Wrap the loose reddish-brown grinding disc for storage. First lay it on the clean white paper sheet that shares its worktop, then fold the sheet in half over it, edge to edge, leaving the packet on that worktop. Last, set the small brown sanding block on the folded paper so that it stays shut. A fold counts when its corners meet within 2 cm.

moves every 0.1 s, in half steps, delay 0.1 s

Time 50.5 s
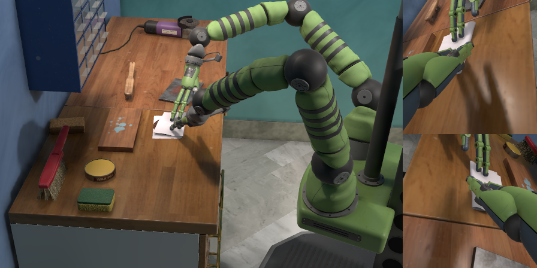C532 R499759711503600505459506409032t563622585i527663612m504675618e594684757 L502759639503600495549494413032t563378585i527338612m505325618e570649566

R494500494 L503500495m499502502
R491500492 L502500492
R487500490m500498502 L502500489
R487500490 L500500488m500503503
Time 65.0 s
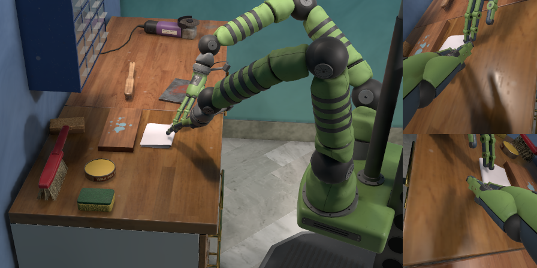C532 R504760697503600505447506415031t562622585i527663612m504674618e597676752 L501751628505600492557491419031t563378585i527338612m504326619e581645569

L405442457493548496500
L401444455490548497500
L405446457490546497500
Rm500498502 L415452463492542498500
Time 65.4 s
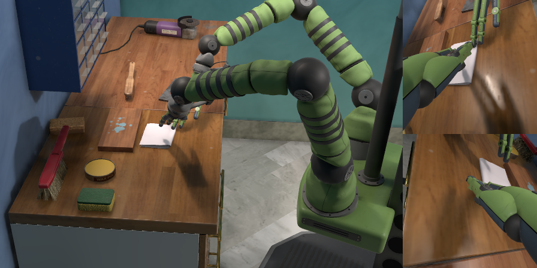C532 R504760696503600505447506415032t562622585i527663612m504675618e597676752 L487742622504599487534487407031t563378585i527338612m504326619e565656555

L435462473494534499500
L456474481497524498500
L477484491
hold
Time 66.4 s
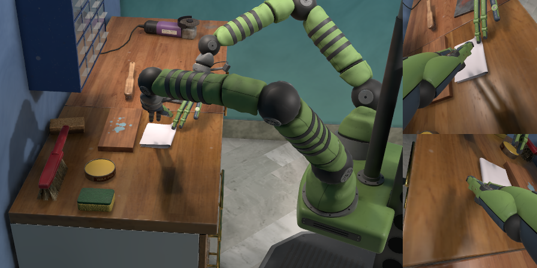C532 R504760696503600505447506415031t562622585i527663612m505674619e597676752 L475736616503599483515483403031t563378585i527338612m504326619e554664551

Rm499499502 Lt520517510i499510511m500506506
Lt530553531i498526521m501521516
Lt508591551i498534524m502545523
Rm500498502 Lt457613549i497538519m502546517
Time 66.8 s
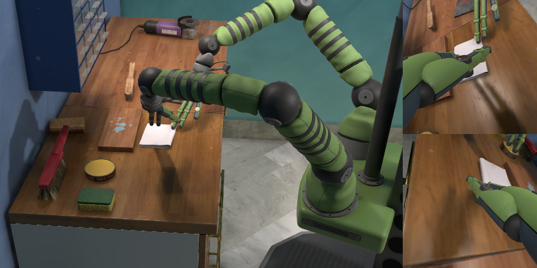C532 R504760696503600505447506415031t562622585i527663612m504674619e597676752 L475736616503599483515483403057t591430617i525363634m505352637e554664551

Lt431594525i498526510m501537507
Rm500498502 Lt447554504
Lt472523496m500508500
Lt487510497
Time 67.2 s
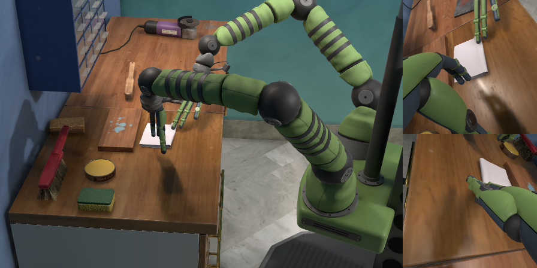C532 R504760696503600505447506415031t562622585i527663612m504674619e597676752 L475736616503599483515483403118t522523643i523389644m506389644e554664551

Lt493505498
L499498506499500502500t497494501i500505500m500505500
L488498516500500507500i500511500m500510500
L472498532501500514500t500493501i500512500m500512500
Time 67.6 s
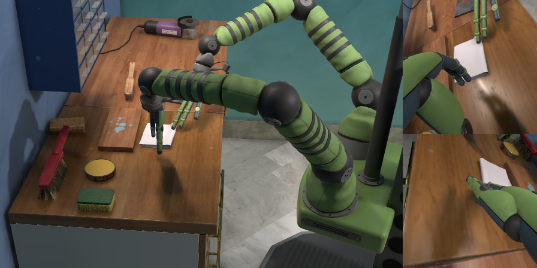C532 R504760696503600505447506415031t562622585i527663612m504674619e597676752 L475736617502599483515483403111t515521643i523395644m506395644e554664552

Rm501498502 L451500555503502523500t500495500i500505500m500505500
L434500575504502528500t500497500i500501500
L421502590506502534500t500490502i500507501m500503500
Rm500498502 L415504596506500536500t499499500i500501500m500501500
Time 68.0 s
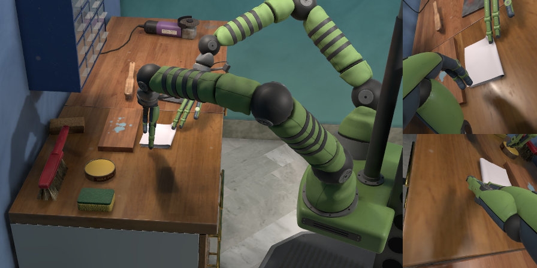C532 R504760696503600505447506415031t562622585i527663612m505674619e597676752 L465737627490598485517487402097t516514643i523403644m506401644e548667555

L411504598505502538500t500492501i500505500m500503500
L410504600506502541500t500504499i500498500m500501500
L410504600506502541500t500504499i500498500
Rm499498502 L410504600506502541500m500499500
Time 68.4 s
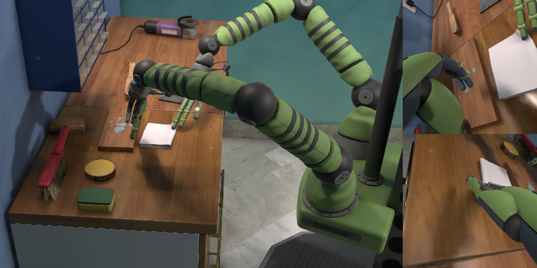C532 R504760696503600505447506415031t562622585i527663612m505674619e597676752 L449738642470595488518493402096t515514643i523404644m506403644e539671562

L410506600506502541500e442532561
L408508599506502541500
L405512597506502541500t500500498
L402516586506502541500t500501499
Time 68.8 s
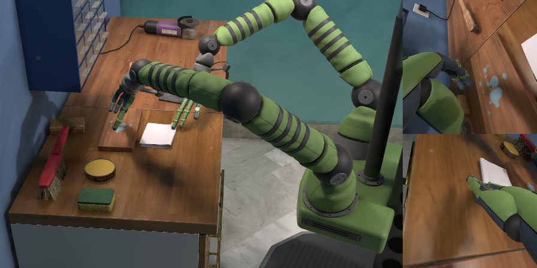C532 R504760696503600505447506415031t562622585i527663612m504673619e597676752 L433739658451587491518500402098t515515643i523403644m506402644e531675572

L397526567506502541500
Rm500499502 L402534546505502538500
L417536525505500531500
L441530513503500523500
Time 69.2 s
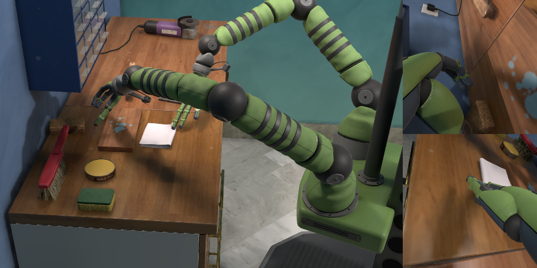C532 R504760696503600505447506415031t562622585i527663612m504674619e597676752 L417743667435576494517506402098t515516643i523403644m506402644e524681582

L466516503
hold
hold
hold
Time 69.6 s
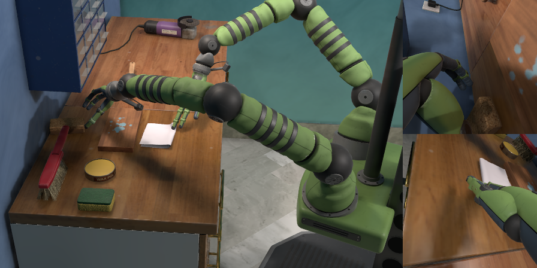C532 R504760696503600505447506415031t562622585i527663612m504674619e597676752 L412745668431572494517508402098t515516643i523403644m506402644e522683584

Rm500499501
L502500501
L487506499
L466514494
L450524491
L443530489
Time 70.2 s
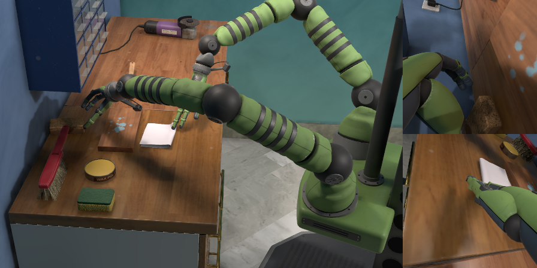C532 R504760696503600505447506415031t562622585i527663612m504674619e597676752 L409746667431572494517508402098t515516643i523403644m506402644e519687584

Rm500498501 L443532489
L445532490
L450530491
Rm500499501 L457526490
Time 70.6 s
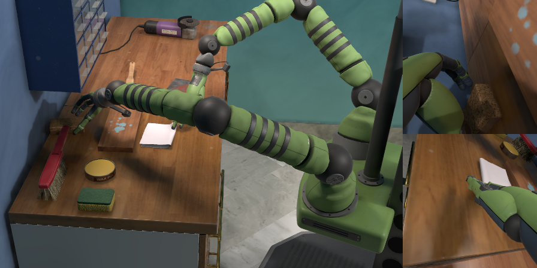C532 R504760696503600505447506415031t562622585i527663612m504673619e597676752 L400752666431572494517508402098t515516643i523403644m506402644e514698585

L471516494
hold
L494500499
hold
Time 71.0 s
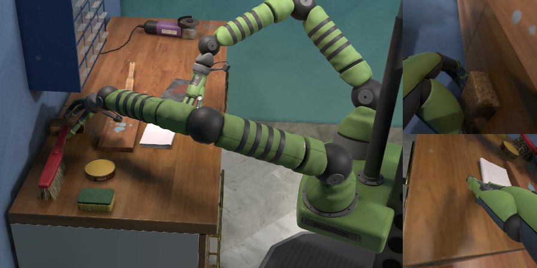C532 R504760696504600505447506415031t562622585i527663612m504673618e597676752 L395755665431572494517508402098t515516643i523403644m506402644e512702586

Rm500500502
hold
hold
Rm500500499
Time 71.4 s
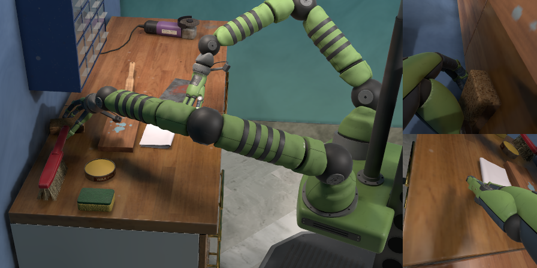C532 R504760696504600505447506415032t562622585i527663612m504675618e597676752 L395755665431572494517508402098t515516643i523403644m506402644e511703586

L503496502
Rm501501498
Rm501501498
Rm501501498
Rm500501497
Rm500501497
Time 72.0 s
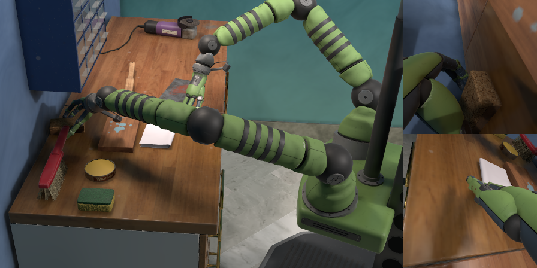C532 R504760696503600505447506415031t562622585i527663612m504673620e597676752 L395755665431572494517508402098t515516643i523403644m506402644e511702586

Rm500501496
Rm500503494 Lt500499501i500504500m500504500
Rm500504491 Lt500496502i500510500m500510500
Rm500501497 Lt500490500i500512500m500512500
Rm500499503 Li500512500m500512500
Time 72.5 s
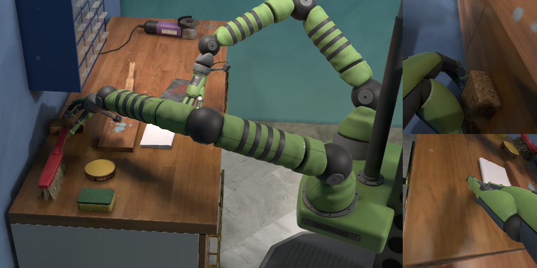C532 R504760696504600505447506415033t562622585i527663612m504677613e597676752 L395755665431572494517508402088t515513645i523410644m506409644e512702586

Rm500500502 Lt500492500i500512500m500512500
Rm500498504 Lt500493498i500511500m500511500
Rm500498503 Lt500497499i500505500m500505500
Rm500498503 Lt500499501i500504499m500502499
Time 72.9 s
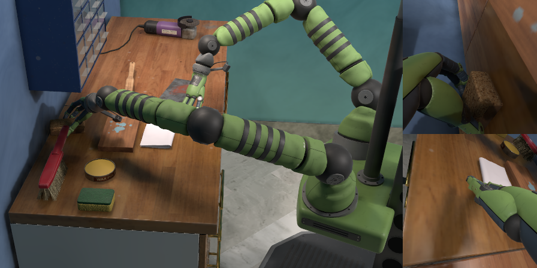C532 R504760696504600505447507415032t562622585i527663612m504676616e597676752 L395754665431572494517508402073t515508643i523420645m506420645e512702586

Rm500498503 Lt500492503i499508498m500504498
Lt501484504i499512497m500506497
Lt501484504m500506498
Rm500498502 Lm500507498
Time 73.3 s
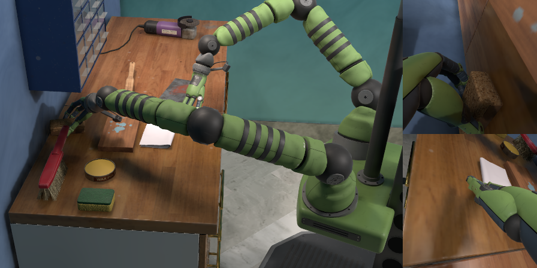C532 R504760696504600505447506415032t562622585i527663612m504675618e597676752 L395755665431572494517508402070t515506645i523421644m506420644e511702586

Li499513497
Lt500489502
hold
Rm499498502
L504494500
L511484502
Rm500498502 L520472502
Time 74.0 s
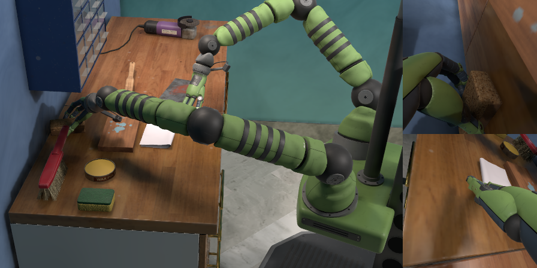C532 R504760696504600505447506415031t562622585i527663612m504674619e597676752 L395754665431572494517508402068t515504646i523421644m506420644e512702586

L535460504
L545456503e522456483
L547460503e524454484
L538468502
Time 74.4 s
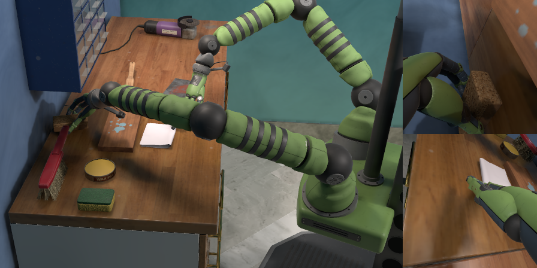C532 R504760696504600505447506415031t562622585i527663612m504673619e597676752 L400749665431572494517508402068t515504646i523421644m506420644e515695584

L525480501
hold
L506494501
Rm501499502
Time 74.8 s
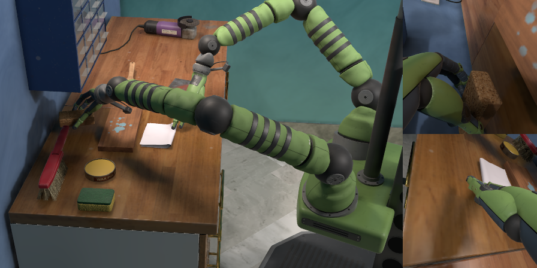C532 R504760696504600505447506415031t562622585i527663612m504674619e597676752 L404746665431572494517508402068t515504646i523421644m506420644e517692583

Lt499490502i499513498
hold
L504496500
L520492498
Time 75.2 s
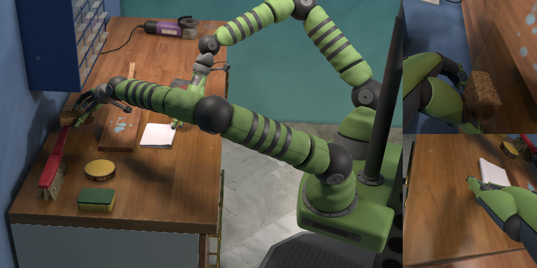C532 R504760696503600505447506415031t562622585i527663612m504674619e597676752 L404746666431572494517508402068t514504646i523422644m506420644e517692583

L541484497
L570476495500504500500
L594470495500508500500
L594476491500518500500
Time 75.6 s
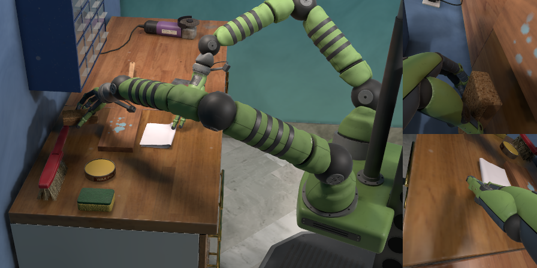C532 R504760696503600505447506415031t562622585i527663612m504674619e597676752 L410744665431572495516508402068t514504646i523422644m506420644e522684580

L582482491500532500500
L564490490500542500500
L554490488500550500500
L550488486500552500500
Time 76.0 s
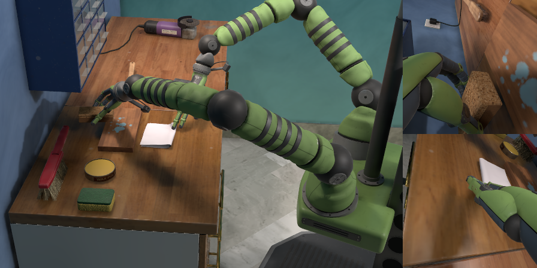C532 R504760696503600505447506415031t562622585i527663612m504674619e597676752 L422742665431572505500507400068t514504646i523422644m506420644e524687567

L550486486501552498500
Rm500499501 L549488485503552499500
L548488487503552499500
L548490487502552501500
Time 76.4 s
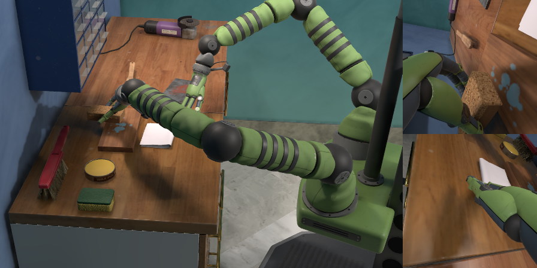C532 R504760696503600505447506415031t562622585i527663612m504674619e597676752 L430741664435572524473507404068t514504646i523422644m506420644e521702555

L548490487500552500500
L549492488500552500500
L548492489500552500500e480568498
L547492491503552499500e480560507
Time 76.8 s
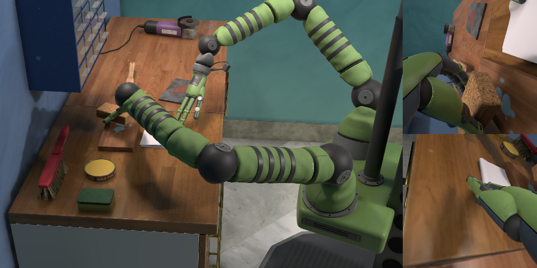C532 R504760696503600505447506415031t562622585i527663612m504674619e597676752 L438740662444572541447507415068t514504646i523422644m506420644e518713552

Rm500499500 L547492491501552498500e479554515
L547492491500552500500t501490502m500507499e479540523
L546490493500552500500e481530528
Rm500499501 L546492493500550500500
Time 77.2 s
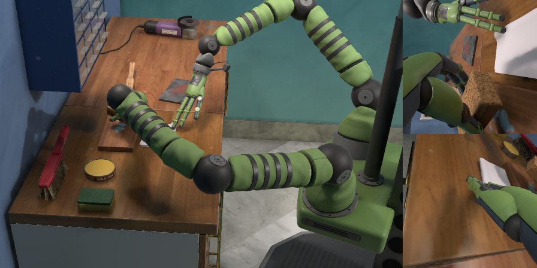C532 R504760696504600505447506415031t562622585i527663612m504674618e597676752 L446739662458572556426508434068t514504646i523422644m506421644e515720554

L546492493500550500500
L546492493500550500500
Rm500499502 L545492494500550500500
L545492494498552499500
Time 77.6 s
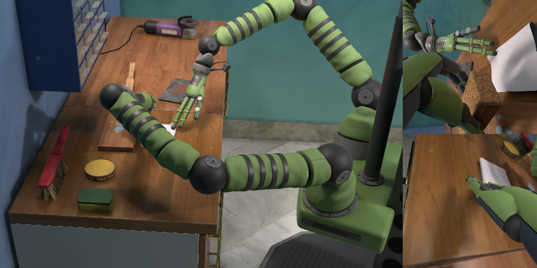C532 R504760696504600505447506415031t562622585i527663612m504674618e597676752 L454738661474571565411508456068t515504646i523422644m506421644e513723559

L545492494498552499500
L545492494498552499500
L544494496500550500500
L543496498500550500500
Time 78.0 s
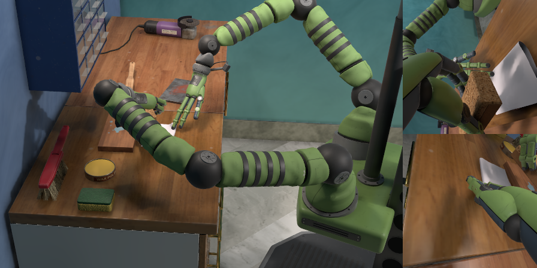C532 R504760696504600505447506415031t562622585i527663612m504674619e597676752 L462737660494572570402508483068t515504646i523422644m506421644e510723566

L542498500500550500500
L538508499500544500500
L533520499500536500500
L524540498
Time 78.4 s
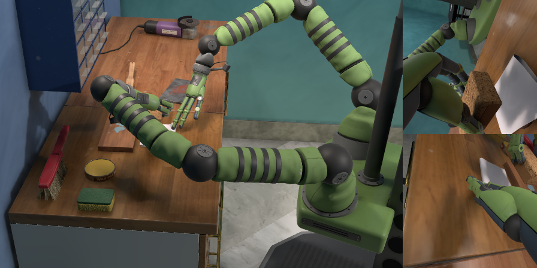C532 R504760696504600505447506415031t562622585i527663612m504674619e597676752 L469737660512571569401508509068t515504646i523422644m506421644e508724573

L515556498500512500500e496540500
L508562498
L504556500
L503546502
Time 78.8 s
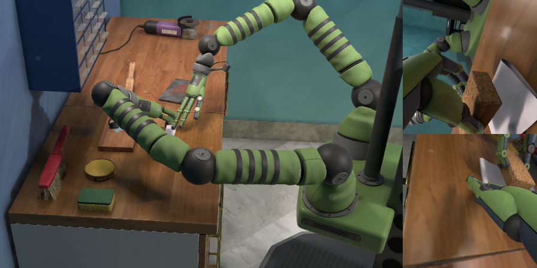C532 R504760696504600505447506415031t562622585i527663612m504674619e597676752 L471746659517571568402508516068t515504646i523422644m506421644e508729572

L503538502497500501500
L503526499
L503514499
hold
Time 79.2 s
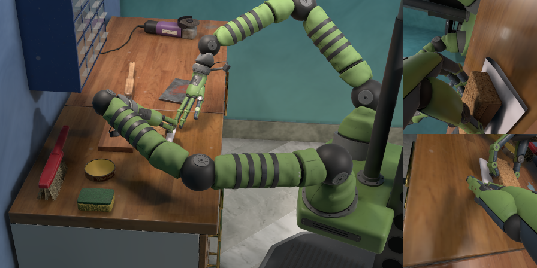C532 R504760696504600505447506415031t562622585i527663612m504674619e597676752 L471752659517572568402508516068t515504646i523422644m506421644e507732572

L502500501
hold
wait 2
Lt501492501i499510498m500506498
Lt500497500i500504499m500502499
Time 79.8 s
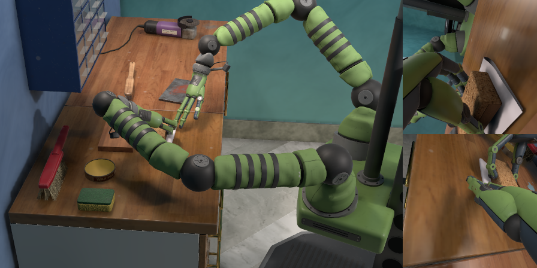C532 R504760696504600505447506415031t562622585i527663612m504674619e597676752 L471753659517572567402508516069t515505646i523422644m506421644e507732572

Lt500500501i500499500m500499500
Lt500498502i500499500m500499500
Lt500496501i500499500m500499500
Lt500502499i500498500m500498500
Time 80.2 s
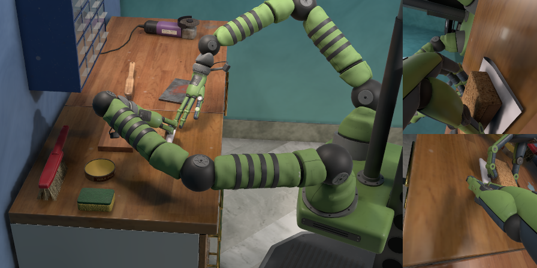C532 R504760696504600505447506415031t562622585i527663612m504674619e597676752 L471752659517572567402508516071t515505646i523419644m506418644e507732572

Lt500506498i500495500m500495500
Lt500514497i500486499m500485499
Lt500515497i500486499
Lt500508498i500491499m500492499
Lt500502499i500498500
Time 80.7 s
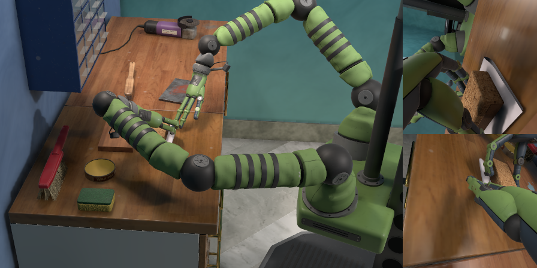C532 R504760696504600505447506415031t562622585i527663612m504674619e597676752 L471752659517572567402508516100t515519643i523405643m506404644e507732572

Lt500500499
hold
Lt500499499
R503498502 Lt500498499
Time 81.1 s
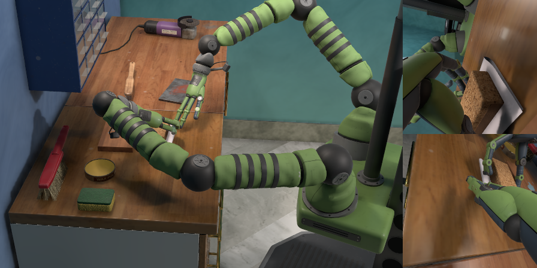C532 R504760696504600505447506415031t562622585i527663612m504674619e597676752 L471752659517572567402508516099t515518643i523404644m506404643e507732572

R506488506 L502484497t500496501
R508472510 L502468492t500497502
R512456519 L501450487
R519446527 L503440483
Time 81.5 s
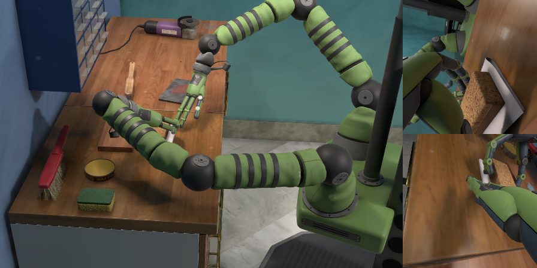C532 R505758697504600505447507415031t562622585i527663612m504673620e598675752 L471750659517572568402508516096t515515644i523404644m506404643e508730572

R526438541m500501499 L502428478
R535432554 L500416472
R539428560 L499408467
R539432563 L498404464e511428504
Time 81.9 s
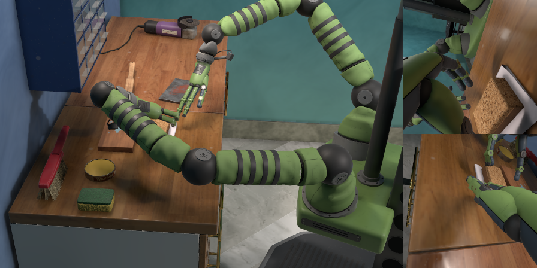C532 R508748703504600505447507415031t562622585i527663612m504674619e606671755 L471739655517572567402508516095t515515645i523404644m506404643e509723572

R534442553e544482519 L500416469e518414501
R526456541e533488515 L501432475e522406502
R518472525e520496510 L500458484e520428502
R511484513e510498503 L501476491
